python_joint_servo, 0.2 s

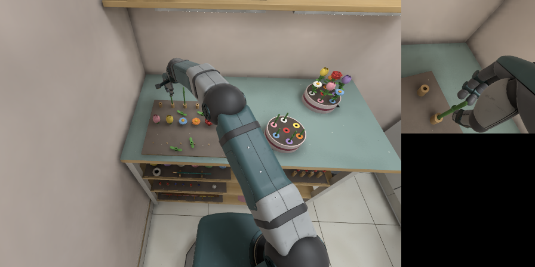R joints -33 63 54 26 0, 697 428 121, 0 0 -100, 84 54 0, 17, tips 15 31 124, 24 62 125, 6 63 125. Torso joints 629. Camera 11 183 790, 56 8 -82, 14 -99 0
arm.servo_j([-0.572, 1.094, 0.943, 0.455, 0.004])
arm.gripper.move(0.017)
arm.move_thumb(0.015, 0.031, 0.124)
arm.move_index(0.024, 0.062, 0.125)
arm.move_middle(0.006, 0.063, 0.125)
torso.move(0.629)

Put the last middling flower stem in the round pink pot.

arm.servo_j([-0.571, 1.131, 0.942, 0.418, 0.004])
